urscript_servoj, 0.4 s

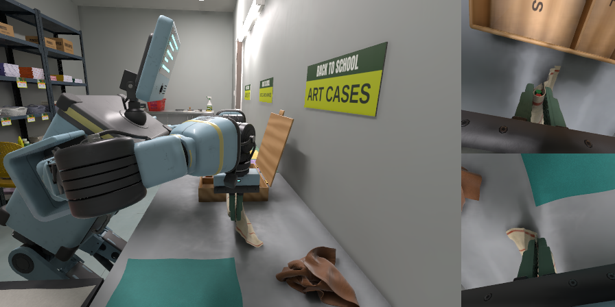R joints 146 49 -100 110 106 -88 -36, 495 -222 96, 1 5 -100, -100 -10 -1, 4. L joints 133 14 -83 96 98 -96 0, 478 -2 96, 1 -3 -100, 99 11 0, 16. Torso joints 273. Base. Camera 495 -791 398, -3 97 -23, 100 3 2
servoj([2.5477, 0.8542, -1.7380, 1.9142, 1.8479, -1.5429, -0.6263]) # right
rq_move(246) # right
servoj([2.3240, 0.2384, -1.4525, 1.6775, 1.7181, -1.6781, -0.0067]) # left
rq_move(218) # left
set_torso([0.273])
set_base([0.000, 0.000, 0.0000])

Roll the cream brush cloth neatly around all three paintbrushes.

servoj([2.6296, 0.9139, -1.7087, 2.0260, 1.9267, -1.5960, -0.5627]) # right
rq_move(253) # right
servoj([2.3725, 0.2338, -1.3965, 1.7700, 1.7913, -1.7174, 0.1078]) # left
rq_move(235) # left
set_torso([0.274])
